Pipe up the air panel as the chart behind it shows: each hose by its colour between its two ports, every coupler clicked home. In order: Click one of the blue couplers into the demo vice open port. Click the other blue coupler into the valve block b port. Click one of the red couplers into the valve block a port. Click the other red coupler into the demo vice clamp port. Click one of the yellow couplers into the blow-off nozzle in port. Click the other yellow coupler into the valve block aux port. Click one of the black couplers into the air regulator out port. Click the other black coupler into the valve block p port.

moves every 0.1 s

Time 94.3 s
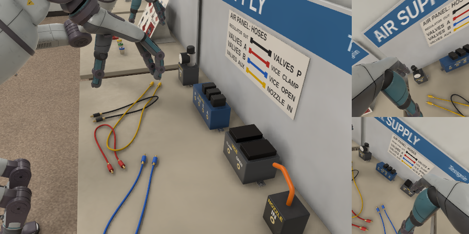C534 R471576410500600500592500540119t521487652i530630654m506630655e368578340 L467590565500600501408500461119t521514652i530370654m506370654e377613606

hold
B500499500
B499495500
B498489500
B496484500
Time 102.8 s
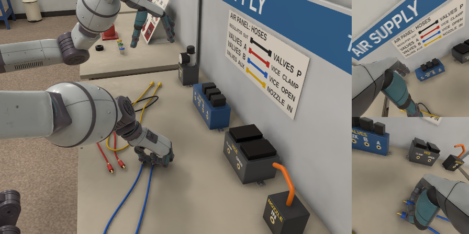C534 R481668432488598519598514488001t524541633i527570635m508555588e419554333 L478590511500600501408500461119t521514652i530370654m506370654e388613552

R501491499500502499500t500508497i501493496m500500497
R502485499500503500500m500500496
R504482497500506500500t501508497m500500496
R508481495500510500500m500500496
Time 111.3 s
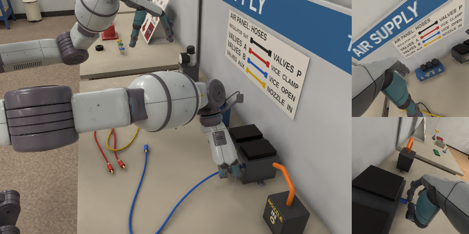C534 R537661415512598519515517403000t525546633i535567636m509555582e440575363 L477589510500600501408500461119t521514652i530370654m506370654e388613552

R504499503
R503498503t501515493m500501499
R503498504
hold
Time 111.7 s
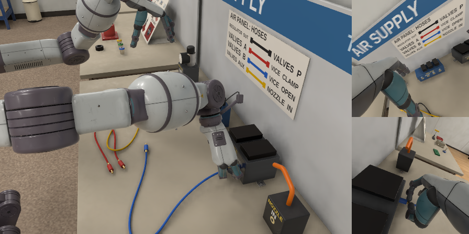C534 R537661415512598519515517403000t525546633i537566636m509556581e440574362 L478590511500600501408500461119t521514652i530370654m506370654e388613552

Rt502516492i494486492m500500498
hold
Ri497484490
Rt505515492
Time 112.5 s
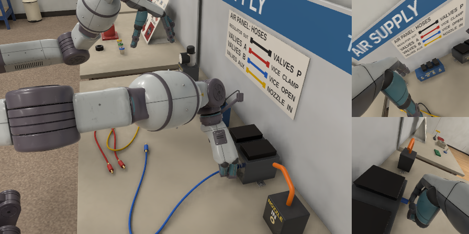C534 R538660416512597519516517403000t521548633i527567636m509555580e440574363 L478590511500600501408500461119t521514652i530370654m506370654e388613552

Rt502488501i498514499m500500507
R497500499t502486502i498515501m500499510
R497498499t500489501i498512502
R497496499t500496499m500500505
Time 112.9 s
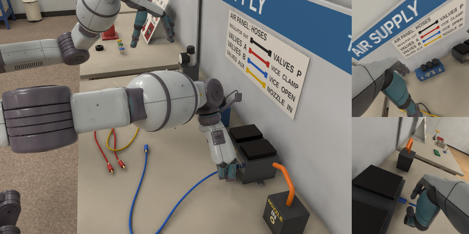C534 R536660415512597519516517403014t524534634i526582635m509554591e440573361 L478590511500600501408500461119t521514652i530370654m506370654e388613552

R496492498i500501500m500500502
R494488496
R488485494
R479484493
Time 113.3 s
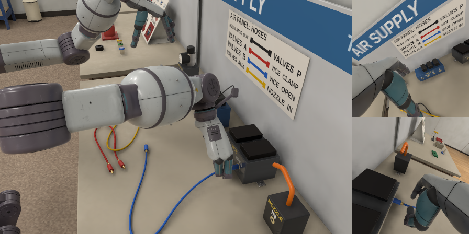C534 R533655414512597519516517403014t524534633i526582635m509554593e438570358 L478590511500600501408500461119t521514652i530370654m506370654e388613552

R469483491
R462481490
R459477490e482489468
R460474491e482491470
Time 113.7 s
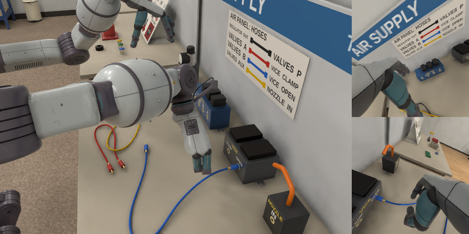C534 R518647410513597519516517403014t524534633i526582635m509554593e430565344 L478590511500600501408500461119t521514652i530370654m506370654e388613552

R463474492e483491474
R467476493
R475481495
R485489497
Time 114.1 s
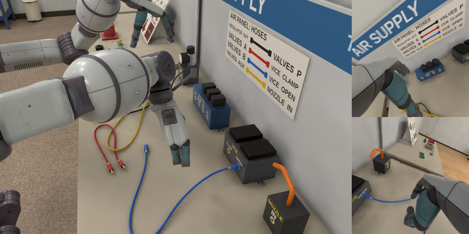C534 R503636406513597519517517403014t524534633i526582635m509554593e423561334 L478590511500600501408500461119t521514652i530370654m506370654e388613552

R494495499
hold
hold
hold
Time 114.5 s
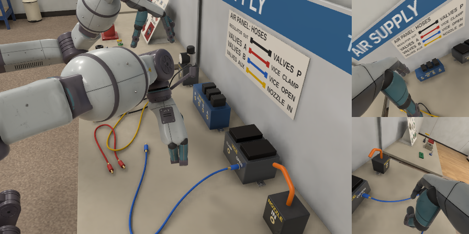C534 R502635406512597519516517403014t524534633i526582635m509554593e423561333 L478590511500600501408500461119t521514652i530370654m506370654e388613552

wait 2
R500500499
R500499499500499500500
R501498498500498499500
R501497497500498499500
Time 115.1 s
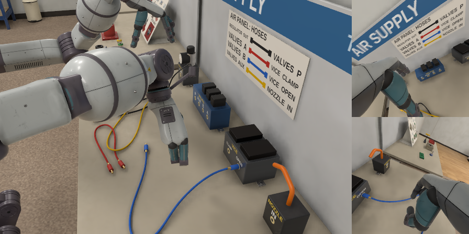C534 R502635406512597519517517403014t524534633i526582635m509554593e422561333 L478590511500600501408500461119t521514652i530370654m506370654e388613552

R501497497499497499500
R502496496499496499500
R503495496500496499500e495497495
R502495495500496498500e494495495
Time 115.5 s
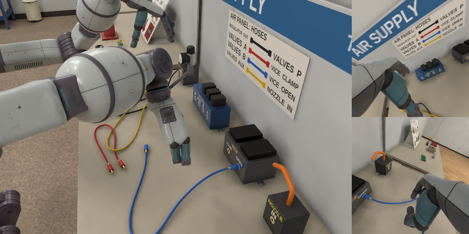C534 R503633404512597519522516404014t524534633i526582635m509554593e421560331 L478590511500600501408500461119t521514652i530370654m506370654e388613552

R502494494499495498500e493496493
R502493493499494498500e492496492
R503493493499493498500e492497491
R503493493499493497500e491496491
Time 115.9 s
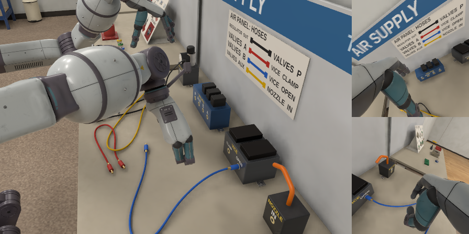C534 R504630401514597519532514406014t524534633i526582635m509554593e418558328 L478590511500600501408500461119t521514652i530370654m506370654e388613552

R503493492499493497500e490496490
R502492492499492497500e490497489
R502491491498491497500e489497488
R502491491498490497500e489498488
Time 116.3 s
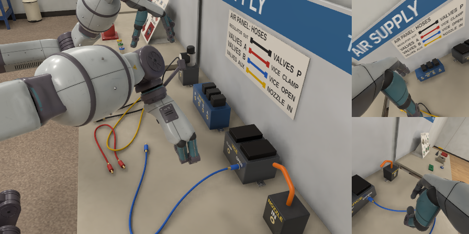C534 R506627398515597519544510411014t524534633i526582635m509554593e413557323 L478590511500600501408500461119t521514652i530370654m506370654e388613552

R502491490498490497500e488498488
R502490490497490496500e487496488
R501491491497489496500e487498487
R500491491496488496500e487500486
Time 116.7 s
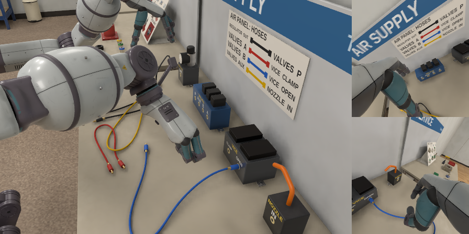C534 R507623394517597518558504419014t524534633i526582635m509554593e408556318 L478590511500600501408500461119t521514652i530370654m506370654e388613552

R500491490496488496500e486501486
R500491490496488496500e486503485
R500490490495487496500e485502485
R500491490494486496500e485502485
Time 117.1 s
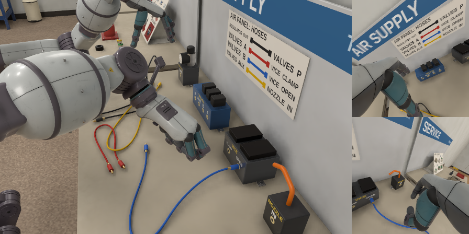C534 R507618389520597514573495432014t524534633i526582635m509554593e402556311 L478590511500600501408500461119t521514652i530370654m506370654e388613552

R500492490494486495500e485504485
R499492490493486494500e484506483
R499493490492485494500e484508483
R500494489492485494500e484510483
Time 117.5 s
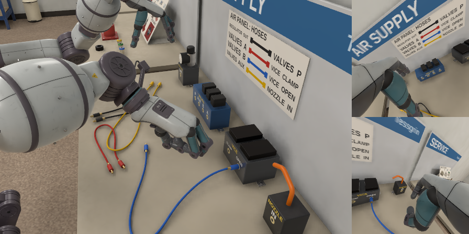C534 R507615385524597509584484448014t524534633i526582635m509554593e395558304 L478590511500600501408500461119t521514652i530370654m506370654e388613552

R500496489491485494500e484512483
R500496490490484494500e485513484
R500498491489484493500e486515484
R501498492488484492500e486516484
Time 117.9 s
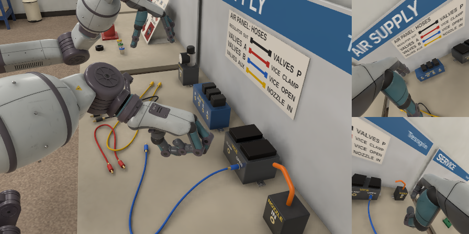C534 R507613380533594501592468476014t524534633i526582635m509554593e389564297 L478590511500600501408500461119t521514652i530370654m506370654e388613552

R501499493487483492500e487518485
R501498494487483491500e487520485
R501497496486484490500e489522486
R502497498486484489500e490521488
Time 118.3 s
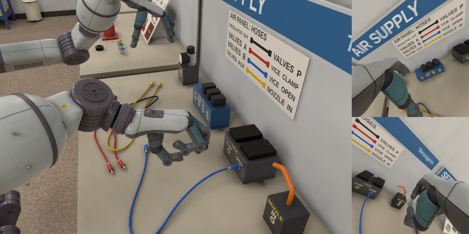C534 R508612377547588492588454508014t524534633i526582635m509554593e384571291 L478590511500600501408500461119t521514652i530370654m506370654e388613552

R503496500485484489500
R502493502484485488500
R502492504484485487500
R502490506484485486500e494521492
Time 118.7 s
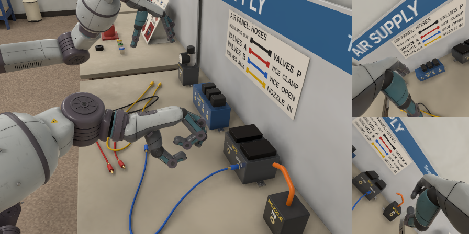C534 R510608378565575486573444539014t524534633i526582635m509554593e380579287 L478590511500600501408500461119t521514652i530370654m506370654e388613552

R502489507484486486500e495520493
R502488509483486486500e497518495
R501488511483486485500e498519496
R499488513483487484500e498518496
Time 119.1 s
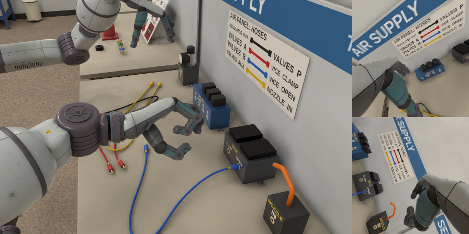C534 R511603381580557484552444564014t524534633i526582635m509554593e378587285 L478590511500600501408500461119t521514652i530370654m506370654e388613552

R498489515482487483500e500519497
R497489518481487483500e501516498
R495490520481487483500e502516499
R493491522480487482500e503517500
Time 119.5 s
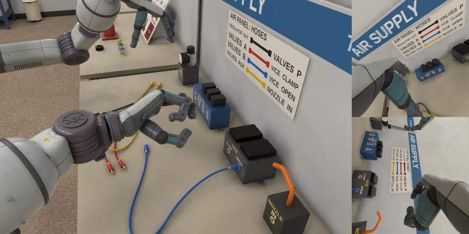C534 R510596389596527491520458588014t524534633i526582635m509554593e379594284 L478590511500600501408500461119t521514652i530370654m506370654e388613552

R492489525480488481500e505515501
R490492527481488481500e507516501
R488493528481488480500e506514502
R486492530480488479500e509513503
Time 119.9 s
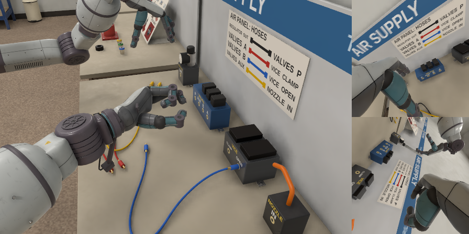C534 R506590402600496505494484599014t524534633i526582635m509554593e381601284 L478590511500600501408500461119t521514652i530370654m506370654e388613552

R485495531480488479500
R483495533480488479500
R482497533480488478500
R480498534481488478500
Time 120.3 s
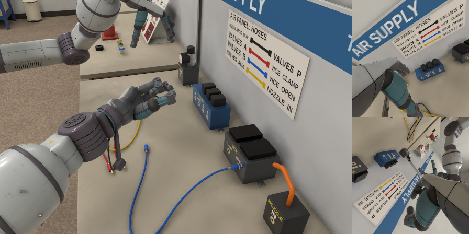C534 R497588417591469528477519595014t524534633i526582635m509554593e385607286 L478590511500600501408500461119t521514652i530370654m506370654e388613552

R479500534481489477500
R478501535481489477500
R477503534481489477500
R476505532481488477500e514502509
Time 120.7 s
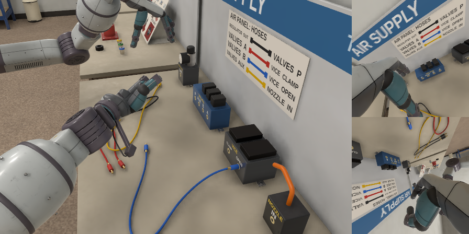C534 R486587433569451553475553581014t524534633i526582635m509554593e391610290 L478590511500600501408500461119t521514652i530370654m506370654e388613552

R476508531481488476500e513501508
R475508530482488476500e514500509
R475512528482489476500e513500509
R476512526482489476500e513499509
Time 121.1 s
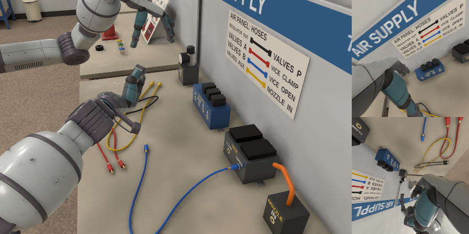C534 R474591447539449577489580559014t524534633i526582635m509554593e396610293 L478590511500600501408500461119t521514652i530370654m506370654e388613552

R477514525482488477500e513498508
R478516523483488477500e514497510
R479517520483488477500e513496509
R480518517483489477500e511494508
